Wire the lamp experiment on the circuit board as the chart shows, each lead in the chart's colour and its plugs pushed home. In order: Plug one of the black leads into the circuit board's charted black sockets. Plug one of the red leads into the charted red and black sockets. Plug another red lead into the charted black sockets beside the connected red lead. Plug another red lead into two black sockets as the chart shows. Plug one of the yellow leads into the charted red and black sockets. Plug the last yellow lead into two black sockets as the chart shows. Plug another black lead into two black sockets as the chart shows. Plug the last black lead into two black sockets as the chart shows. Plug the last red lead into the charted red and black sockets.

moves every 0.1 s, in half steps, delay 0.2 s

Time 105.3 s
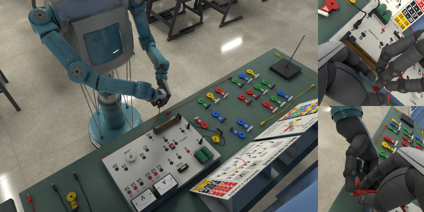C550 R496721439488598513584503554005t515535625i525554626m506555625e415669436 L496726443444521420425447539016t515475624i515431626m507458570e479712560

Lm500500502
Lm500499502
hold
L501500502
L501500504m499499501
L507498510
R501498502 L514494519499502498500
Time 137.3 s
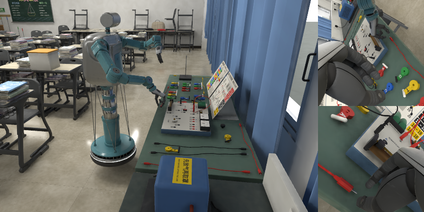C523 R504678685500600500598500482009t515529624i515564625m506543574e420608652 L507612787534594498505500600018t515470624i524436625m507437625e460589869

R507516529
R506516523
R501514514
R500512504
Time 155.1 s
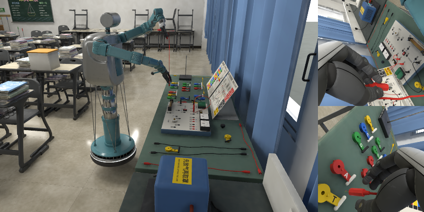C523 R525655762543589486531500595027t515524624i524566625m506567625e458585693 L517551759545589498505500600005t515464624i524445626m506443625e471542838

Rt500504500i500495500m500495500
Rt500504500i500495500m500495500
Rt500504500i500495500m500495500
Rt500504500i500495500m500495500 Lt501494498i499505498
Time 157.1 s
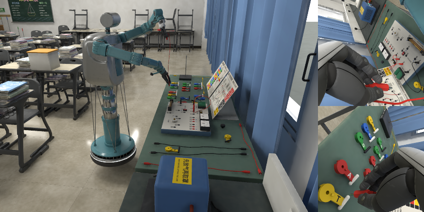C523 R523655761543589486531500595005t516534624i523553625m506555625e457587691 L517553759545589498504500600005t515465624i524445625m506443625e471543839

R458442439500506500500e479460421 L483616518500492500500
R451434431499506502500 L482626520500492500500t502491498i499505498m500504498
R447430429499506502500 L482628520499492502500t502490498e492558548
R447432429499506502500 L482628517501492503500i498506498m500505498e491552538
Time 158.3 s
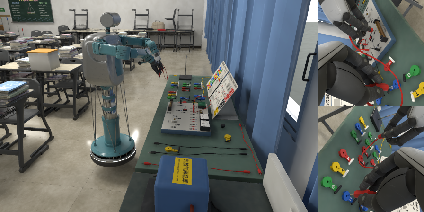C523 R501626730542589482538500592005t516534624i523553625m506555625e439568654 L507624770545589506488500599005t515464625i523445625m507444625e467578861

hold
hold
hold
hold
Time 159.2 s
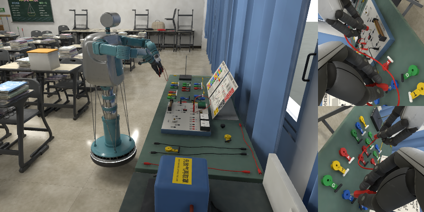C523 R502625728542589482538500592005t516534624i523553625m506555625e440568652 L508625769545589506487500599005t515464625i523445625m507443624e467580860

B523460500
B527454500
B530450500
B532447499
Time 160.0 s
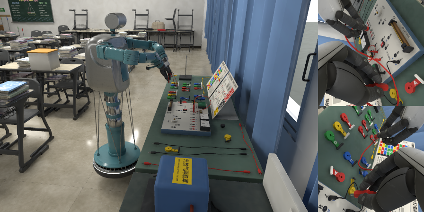C523 R521626685542589482539500592005t516534624i523553625m506555625e457568612 L526626725545589506487500599005t515464625i523445625m507443624e485580819

B530451500
B527455500
B524460500
B520467500
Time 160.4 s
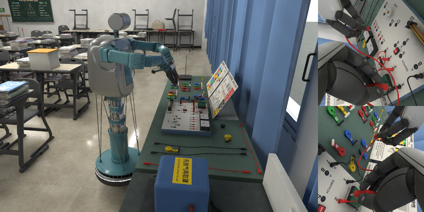C523 R532626659542589482539500592005t516534624i523553625m506555625e468568586 L537626700545589506487500599005t515464625i523445625m507443624e496580794

B515475500
B510484500
Lt500493498i499504498 B505492500
hold
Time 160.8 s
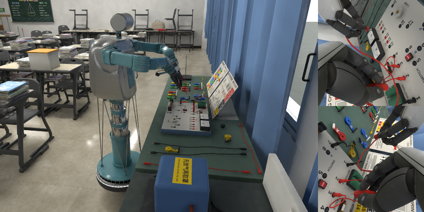C523 R538626645542589483539500592005t516534624i523553625m506555625e475568570 L544626685545589506487500599005t515464625i523445625m507443624e503580777

hold
hold
hold
R503502499 L503502499
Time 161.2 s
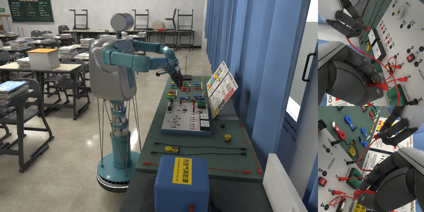C523 R538626644542589482539500592005t516534624i523553625m506555625e476568568 L544625684545589506487500599005t515464624i524445625m507443624e504580775

R508508498 L512508495
R521520495501500503500 L527516487
R541540490504500505500 L553530474
R559558487506500506500 L576544464
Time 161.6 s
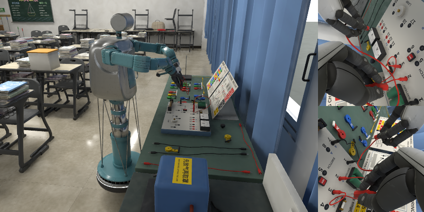C523 R539627644542589482539500592005t516534624i523553625m506555625e477568568 L546627683545589506488500599005t515464624i524445625m507443624e504581775

R572572484507500508500 L585550460
R577576483507498508500 L582548462t501491498i499505499m499503499
R572576484506498506500 L561536471498498499500t501490497m499504498
R559574487506500506500 L538524484i499506498
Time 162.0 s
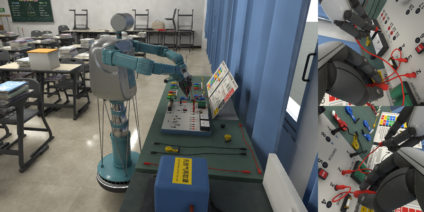C523 R553640641536592486538499592005t516534624i523553625m506555625e481573573 L562636676544589506487500599005t515464624i524445625m507443624e508584763

R539568491 L517510493
R521562495502500501500 Lt501492498m500504499
R510556498 Lt501494498i499504498m500503499
R503548499 L500500500i499504499
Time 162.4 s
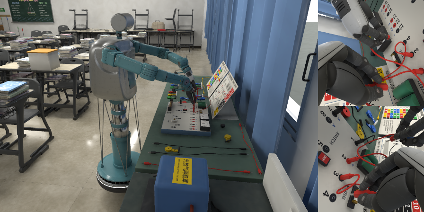C523 R563656639533594490538497592005t516534624i523553625m506555625e486584582 L569640673545589506487500599005t515464624i524445625m506443624e510587755

R500534500
R500520500
hold
R500502500
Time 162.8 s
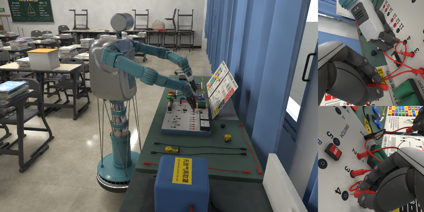C523 R564665638533594490538497592005t516534624i523553625m506555625e486591586 L569640673545589506487500599005t515464624i524445626m506443625e510587755

hold
hold
R500506500e504494505
R500510500497500501500e505496507
R500510500
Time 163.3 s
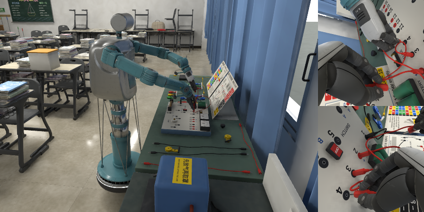C523 R564666638533594490538497592005t516534624i523553625m506555625e485592587 L569640673545589506487500599005t515464624i524445626m506443625e510587755

R500510500
R500508500
R500508500
R500506500
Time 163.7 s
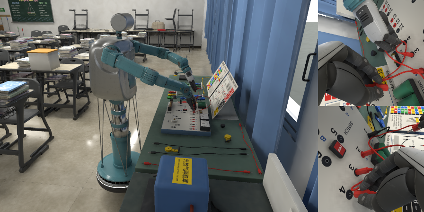C523 R564668638533594489538498592005t516534624i523553625m506555625e486592588 L569640673545589506487500599005t515464624i524445626m506443625e510587755

R500506500
hold
hold
hold
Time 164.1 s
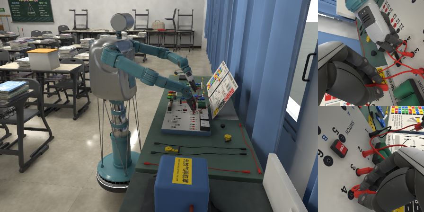C523 R564669638533594489538498592005t515534624i523553625m506555625e486593588 L569640673545589506487500599005t515464624i524445626m506443625e510587755

hold
R499508497t501513496i499494497
R499514497t502520493i498490496m500491495
R499516497t502522492i498490496m500490495
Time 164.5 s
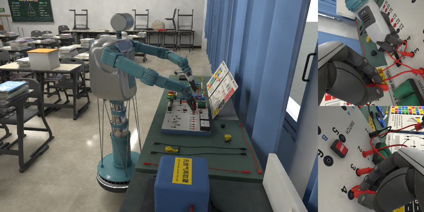C523 R564669638533594489538498592005t515534624i523553625m506555625e486593588 L569640673545589506487500599005t515464624i524445626m506443625e510587755

R496516498
R496514498
R497516496i497490496
R497520496
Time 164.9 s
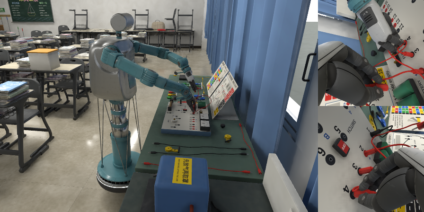C523 R564670638533594489538497592003t515535624i524552625m507554625e486594589 L569640673545589506487500599005t515464624i524445626m506443625e510587755

R496522495
R497524494
R497528494
R497530494
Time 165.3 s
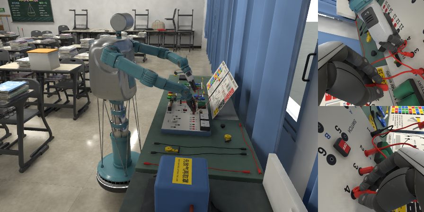C523 R564671638533594489538497592003t515535624i523552625m507554625e485595589 L569640673545589506487500599005t515464624i524445626m506443625e510587755

R497526494
hold
hold
hold
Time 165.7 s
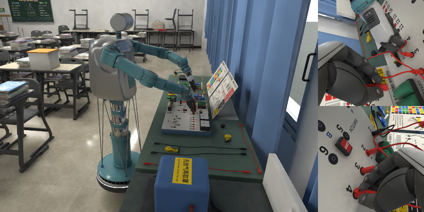C523 R564672638534594490538496592003t515535624i523552625m507554625e485596590 L569640673545589506487500599005t515464624i524445626m506443625e510587755

hold
hold
R498514495499500502500
R500506496500500500500t502515495i499496498m499495497
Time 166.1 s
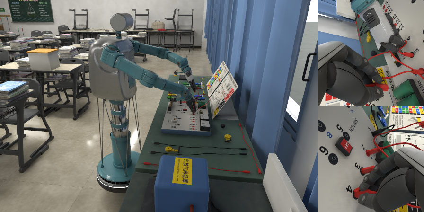C523 R564672638534594490538496592003t515535624i523552625m507554625e485596589 L569640673545589506487500599005t515464624i524445626m506443625e510587755

R499502497t501503499i500506500m500503499
R501500498t500496500i502513501m499508500
Rt500495500m500508500
R502496501t500494501i500509500m499507501
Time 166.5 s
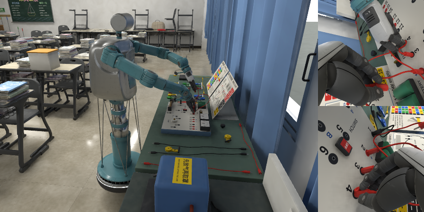C523 R564671638534594490538496592006t515535624i524555625m507557625e485596589 L569640673545589506487500599005t515464624i524445626m506443625e510587755

R497490501t500497501i499505500m499506501
R495480502i499501500 L499500497
R488458505t500501500i500499500e503460477 L494504490499496502500
R479436505i500498500m500501500e501440464 L484510480500488504500
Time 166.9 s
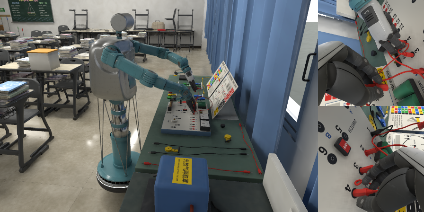C523 R564670638533594490538496592021t515529625i524565625m506565625e485595588 L569640673545589506487500599005t515464624i524445626m506443625e510587755

R465420497498500499500m501498500 L467518460499476506500
R455414483m501497500 L453524439498466508500
R450424453497500496500 L441530423497460510500
R449442422494500494500 L437534419496456512500e493532417
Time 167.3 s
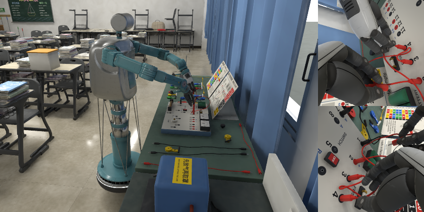C523 R558655638535593489538497592019t515530624i524564625m506566626e485584580 L564643666540591511474500597005t515464624i524445626m506443625e510589751

R447458404493500492500 L444536427496458512500t501492498i499505498
R453466402491500491500e424468430 L455540440497464510500t501491498i499506498
R466476425494500494500e441476453 L469548461497476505500t501492498i499505498
R480486453496500498500 L482550479499488502500t501493498i499504498m500502499
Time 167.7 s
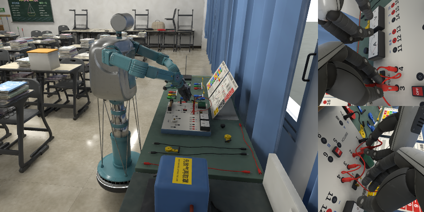C523 R548643621540591485538498592018t515530624i524564625m507563626e472574564 L551651650528594519446499584005t515464624i524445625m506443625e509596734

R490494476 L492550494
R497500494498500499500 L498546499
L500532500
L500520500
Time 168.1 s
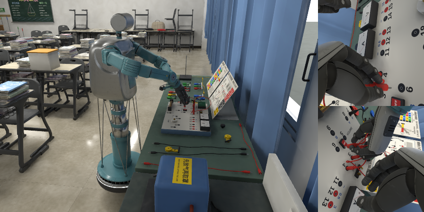C523 R544640612542589483538500592018t515530624i524564625m507563626e463571557 L548661646524595521439498579005t515464625i524445625m506443625e505602726

hold
hold
hold
L499506502497500501500
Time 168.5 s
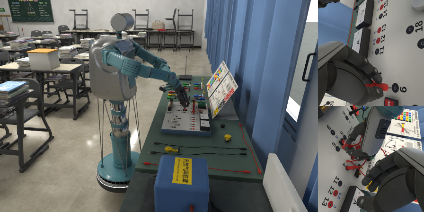C523 R544640612542589483538500592018t515530624i524564625m507563626e463571557 L548665646525595520439499579005t515464624i524445625m506443625e503604725

L498512504496500500500
L499514502496500500500
L500510500
L500508500
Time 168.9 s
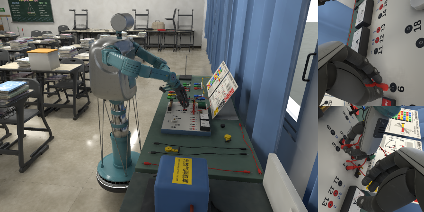C523 R544640612542589483538500592018t515530624i524564625m507563626e463571557 L548667647525595519439500579005t515464624i524445625m506443625e503605726

L500508500
L500506500
L500506500
hold
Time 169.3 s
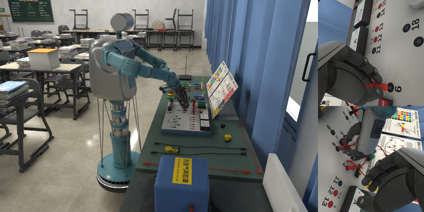C523 R544640612542589483538500592018t515530624i524564625m507563626e463571557 L548668647525595518439501579005t514464624i524445625m506443625e502606726

Lt502492498m500503499
Lt502491497i498505498
Lt502490497i498506498m500504498
Lt502488496i498507498m500505498
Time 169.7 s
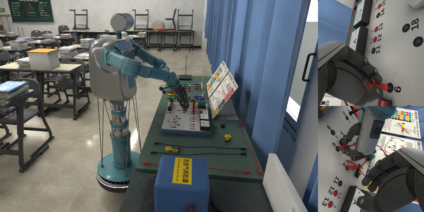C523 R544640612542589483538500592018t515530624i524564625m507563626e463571557 L548669646525595518439501579005t514464624i524445625m506443625e502606726

L499508502t503481493i498510496m500509496
L499514502t503479492i498511495
L498516504
R501500498 L498514504m499509496
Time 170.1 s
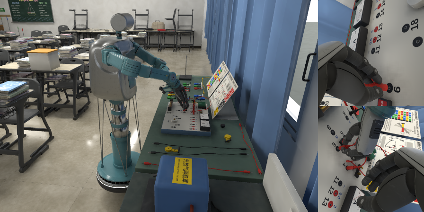C523 R544640612542589483538500592018t515530624i524564625m507563626e463571557 L547669646525595518439501579003t514463624i524446625m506443624e502606726

L498514504
L500516504
L500518504
L500520504
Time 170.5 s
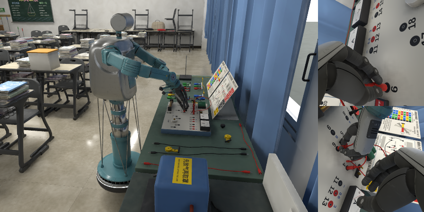C523 R544640612542589483538500592018t515530624i524564625m507563626e463571557 L547670646525595517439501579002t514463624i524448624m506443624e502607726

L497522505
L497522505
L497520505
L497522505
